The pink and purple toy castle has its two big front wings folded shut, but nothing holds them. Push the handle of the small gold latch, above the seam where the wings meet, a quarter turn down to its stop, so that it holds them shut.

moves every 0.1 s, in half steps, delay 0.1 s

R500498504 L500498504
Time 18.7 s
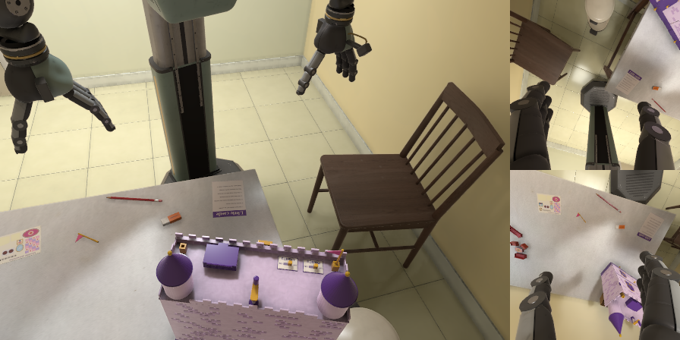C548 R416606368499600500583501556126t500425645i523574647m500574647r477574647e371515427 L548614433501600499417500444126t500576645i523426647m500426647r477426647e565522504

R504504500496502500500 L499502492496502500500
R508514497492508497500 L494510475490502499500
R513526491488512497500 L488520455484504500500
R517538486484516496500 L482526434478508500500
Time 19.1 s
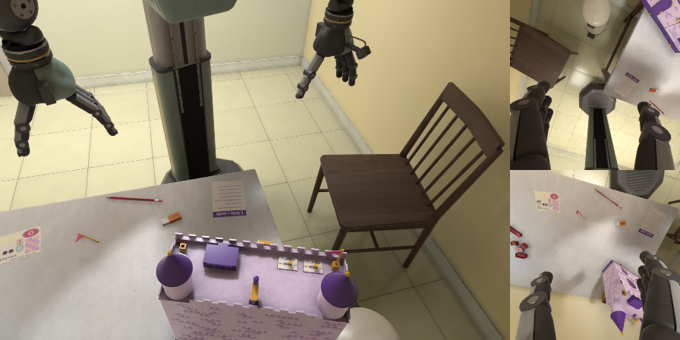C548 R416607368500600497584501554126t500425645i523574647m500574647r477574647e370517427 L547615430501600496417499445126t500576645i523426647m500426647r477426647e565523503

R522546482480520494500 L480530420474510497500
R524550482477524494500 L481532412472510499500
R524552482477524494500 L479536409470510499500
R526552480477522494500 L481536410468510499500
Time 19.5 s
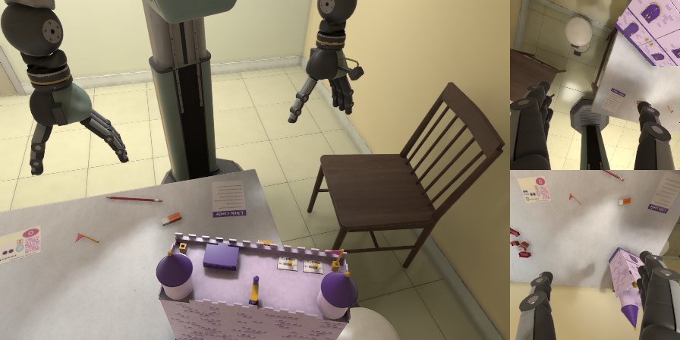C548 R421619362502598481592505538126t500425645i523574647m500574647r477574647e367523424 L542623410500597476413489453126t500576645i523426647m500426647r477426647e564529497

R526554480477522494500 L481538408468510499500
R526554478475524493500 L481538406468510499500
R526554476477524494500 L483540408468510499500
R526554476477522494500 L483540408468510499500
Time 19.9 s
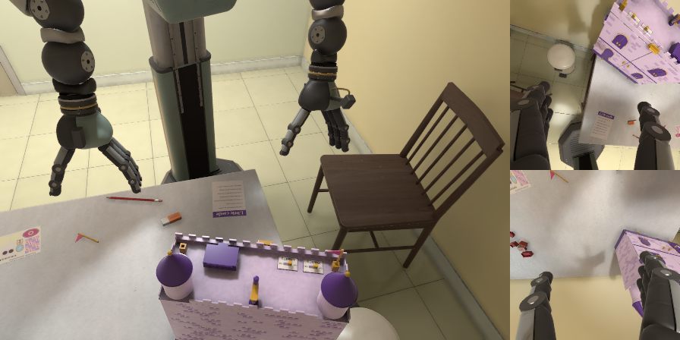C548 R427631356501593463598506519126t500425645i523574647m500574647r477574647e370528419 L538631388499589455409480463126t500576645i523426647m500426647r477426647e562539489

R526556476477522494500 L483542406468510499500
R525556474477524494500 L483544406468510499500
R521550472478522494500 L488542416470510497500
R518542476480518494500 L491538429474508497500
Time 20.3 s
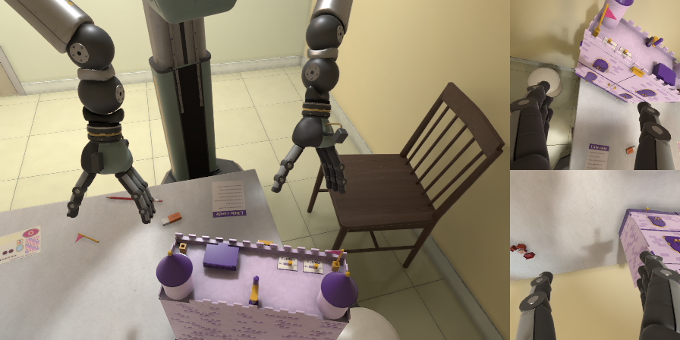C548 R433644350497585448600504501126t500425645i523574647m500574647r477574647e380533412 L534641366495577437406474476126t500576645i523426647m500426647r477426647e557553481

R514530481484514496500 L493530445480506500500
R509520487488510497500 L496522461484504498500
R505512492492506497500 L498514478488502499500
R502504496 L499506490492502499500
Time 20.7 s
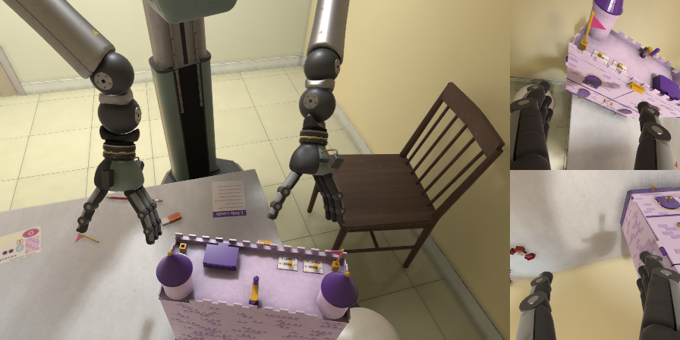C548 R435651345494580440600500491126t500425645i523574647m500574647r477574647e389538406 L533647354493568427405473483126t500576645i523426647m500426647r477426647e551565476

R500500500498502500500 L500502498
hold
hold
hold
hold
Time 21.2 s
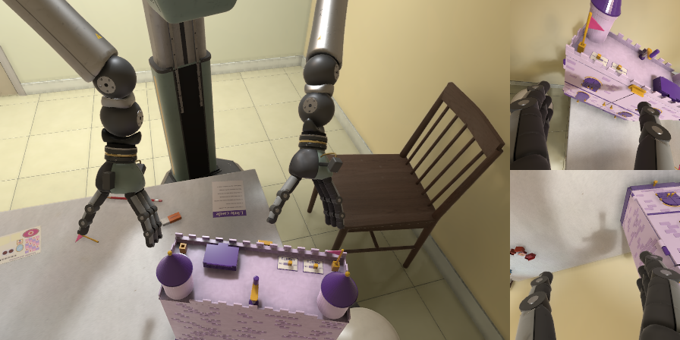C548 R435651344494579439599500489126t500425645i523574647m500574647r477574647e391539406 L532648353493567426405473484126t500576645i523426647m500426647r477426647e550568476

hold
R501494506 L501496506
L501494506
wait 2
L500498504
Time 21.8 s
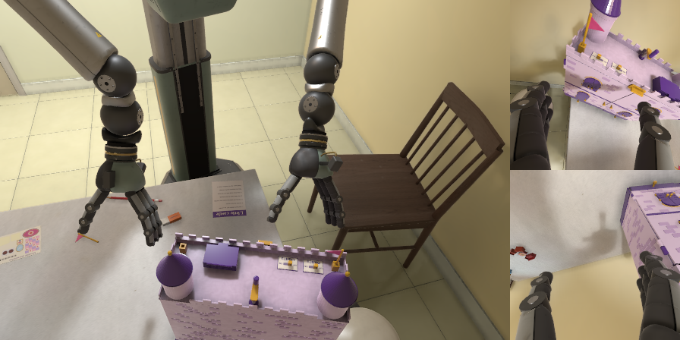C548 R435651345494579439599500489126t500425645i523574647m500574647r477574647e391538406 L533647353493567426405473484126t500576645i523426647m500426647r477426647e551567476

R500498502 L500498502
R509504493 L503496492
R520512482 L506494478
R530514477 L507500467
R536512479 L506508464
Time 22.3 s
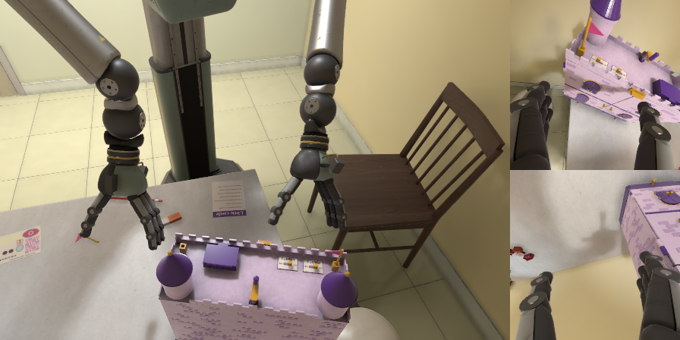C548 R437653342494579439599500489126t500425645i523574647m500574647r477574647e394540405 L533647351493567426405473485126t500576645i523426647m500426647r477426647e548569474

R531506489 L504514476500502500500
R524500496 L503518488
R512496501 L502518500498500500500
L499514506
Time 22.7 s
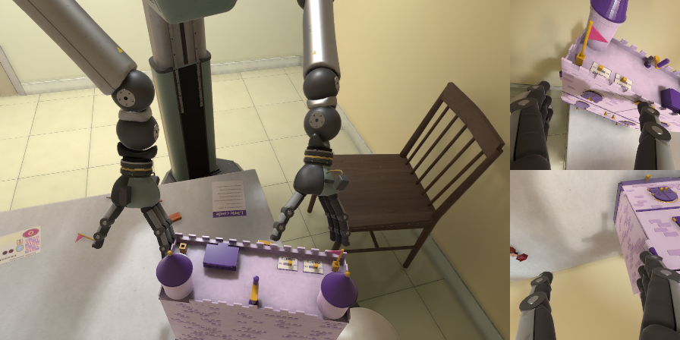C548 R444655338493579439599500489126t500425645i523574647m500574647r477573647e401542403 L534651344492567426405473485126t500576645i523426647m500426647r477426647e538576471

L501514506
Rr500502499 L499516506
R504498502 L493518505
Rr500503499 L487518507t500498501
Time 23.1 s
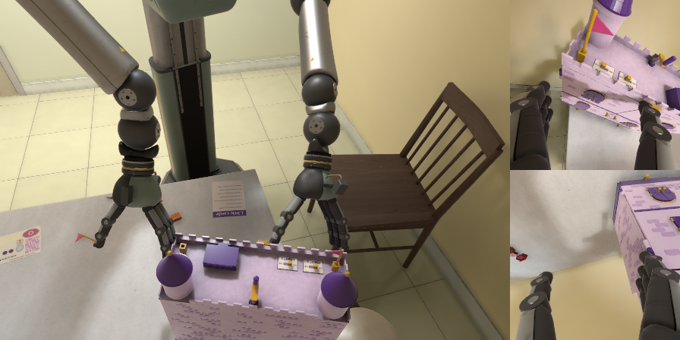C548 R444655339493579439599500489126t500425645i523573647m500573647r477572647e402542403 L534653344492566426405472485126t500577644i523426647m500426647r477426647e536580471

Ri500502499 L483516506
Rm500502499r500504498 L479516508t500498501
R504498502i500503499r500505498 L477512508
Rm500503499 L477506508
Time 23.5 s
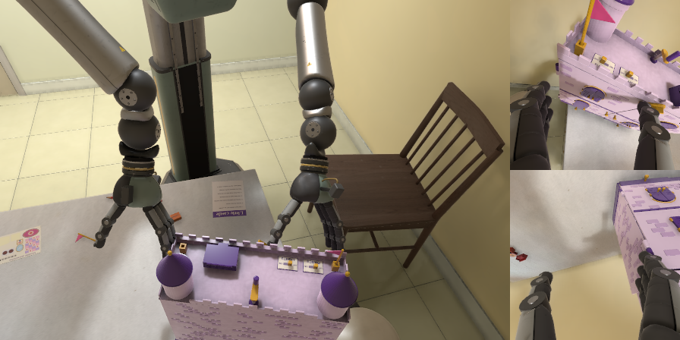C548 R444655339493579439599500489126t500424645i523573647m500573647r477572647e401542403 L533656344492566425405471485126t500575645i523426647m500426647r477426647e535582470

L479504508
Ri500503499r500506498 L483502506
R506498503500500500500i500503499 L483502506t500504498
Rm500503499 Lt500506497
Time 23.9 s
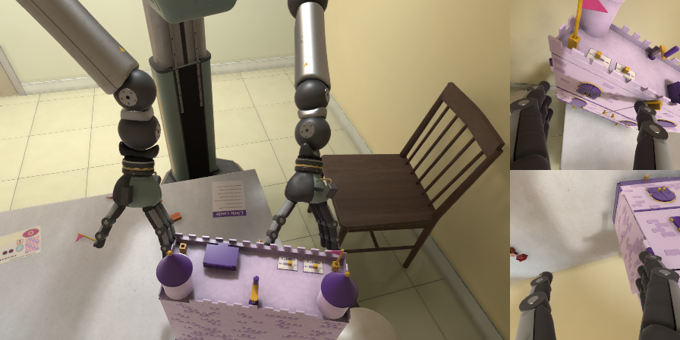C548 R444655339493579439599500489126t500424645i523573647m500573647r477572647e401542403 L530657344492566425405471485126t500571647i523426647m500426647r477426647e535581470

Ri500504498r500506497 L487502505t500508497
Rr500507497 L487502505t500509496
Lt500510496
Rm500504498 Lt500511495
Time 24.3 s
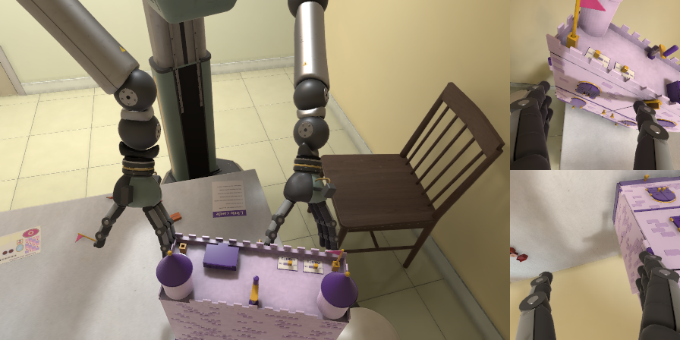C548 R444655339493579439599500489126t500424645i523573647m500573647r477572647e402542403 L530657344492566425405472485126t500570647i523426647m500426647r477426647e535581470

Ri500505498 Lt500512495
Rr500508497 Lt500513494
Lt500513494
Rm500504498r500508496 L483500504t500514494
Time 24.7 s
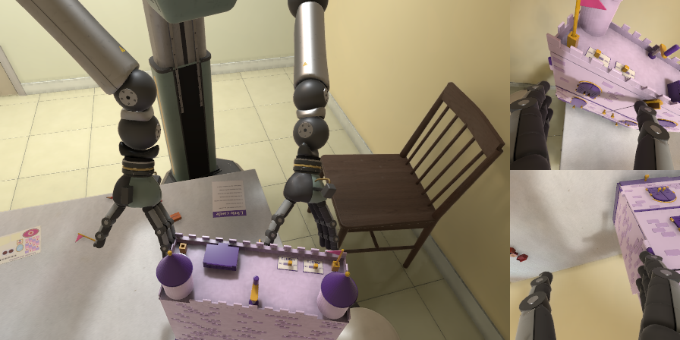C548 R444655339493579439599500489126t500424645i523573647m500574647r477573647e401542403 L530657344492566426405472485126t500571647i523426647m500426647r477426647e535581470

L481500504t500514493
L481500504t500515493
R508496501i500505498 L483500504
Rr500508496 L481500504
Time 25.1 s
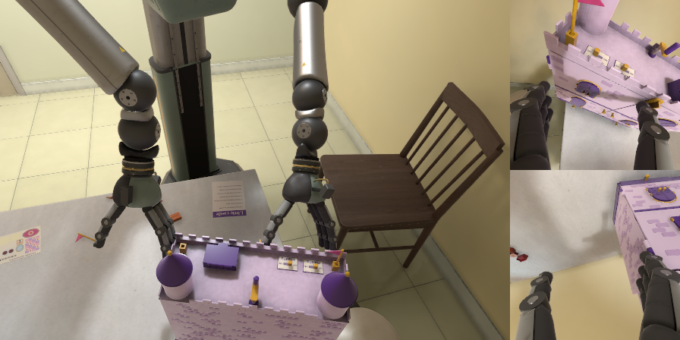C548 R444655339493579439599500489126t500425645i523574647m500574646r477573647e401542403 L529657344493566426405472485126t500574646i523426647m500426647r477426647e535581470

R510496503r500509496 Lt500513493
hold
L481500504
Ri500506497m500505498r500510496
Lt500514493
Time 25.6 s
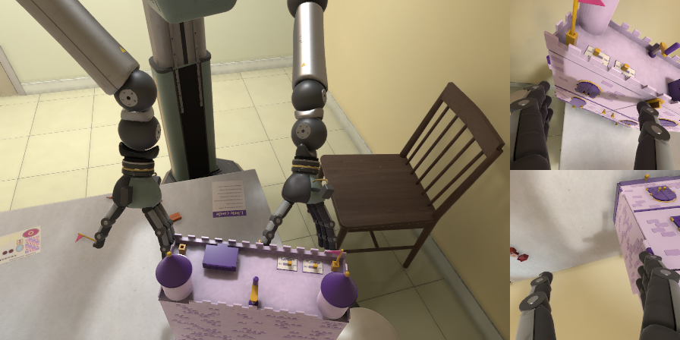C548 R444655338493579439599500488126t500425645i523573647m500573647r477573647e402542403 L529658344493566426405472484126t500575645i523426647m500426647r477426647e535581470

Ri500507497
hold
Rr500511495 Lt500514492
R501496508m500506498 L493498509
R491492513i500508497 L507498513
R480482524 L520490526
R472472537m500500501 L528480543e564474522
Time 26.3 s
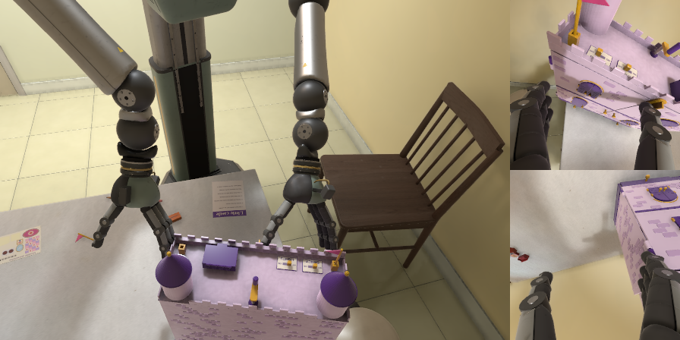C548 R443655339493579439599500488126t500425645i523577645m500577645r477577645e400541403 L530658345493567426405472484126t500580643i523426647m500426647r477426647e536581471

R471464547i500497501m500496501r500498501 L533468555t500498501e577466530
R479462550i500494502m500495502r500493503 L524462559t500491505
R485462547r500492504 L513456554t500489506
R490464543 L504456545
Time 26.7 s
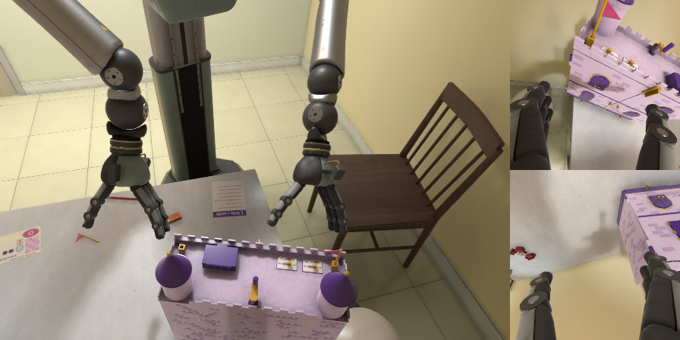C548 R438649346494579439599500489126t500424645i523579645m500576646r477582643e391536407 L535654353492566426405473485126t500586639i523426647m500426647r477426647e553572477

R495472532 L501466530
R500482520r500498501 L502476518t500497501
R501490512 L501488510t500498501
hold
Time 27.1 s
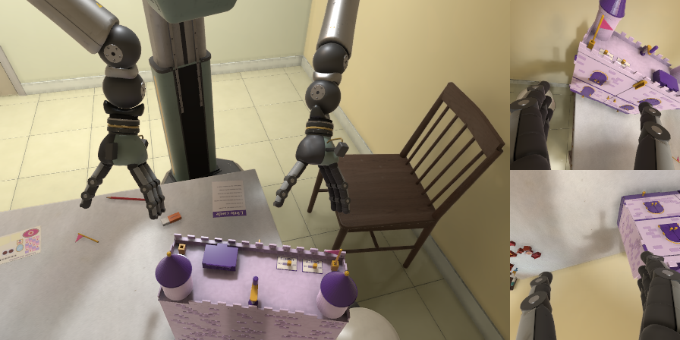C548 R436642354494579439599500489126t500424645i523575646m500574647r477575646e388533409 L536646361492566426405473485126t500577644i523426647m500426647r477426647e560564482

hold
hold
hold
hold
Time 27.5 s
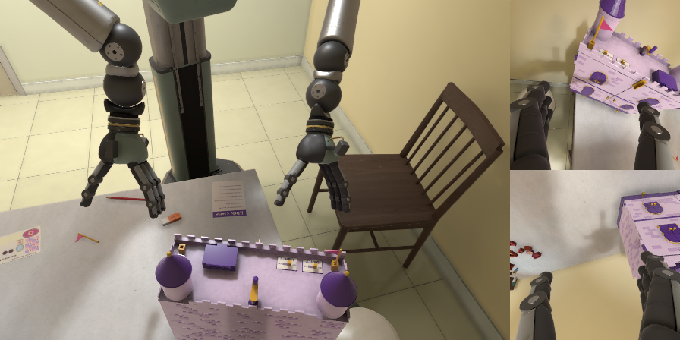C548 R436642355493579439599500489126t500424645i523575646m500574647r477574647e388532409 L537645362492567426405472485126t500576645i523426647m500426647r477426647e561564482

hold
hold
hold
hold
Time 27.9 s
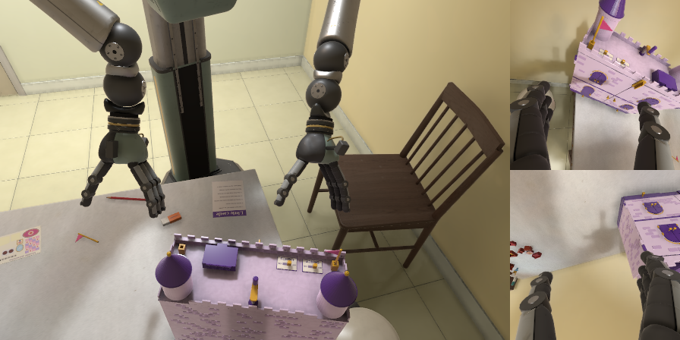C548 R436642355493579439599500489126t500424645i523575646m500574647r477574647e388532409 L536645362492567426405472485126t500576645i523426647m500426647r477426647e561564482

hold
hold
hold
hold
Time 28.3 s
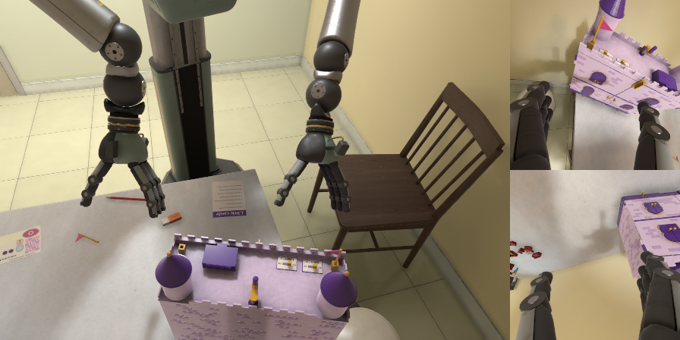C548 R436642355493579439599500489126t500424645i523575646m500574647r477574647e388532409 L537645362492567426405472485126t500576645i523426647m500426647r477426647e561564482

done
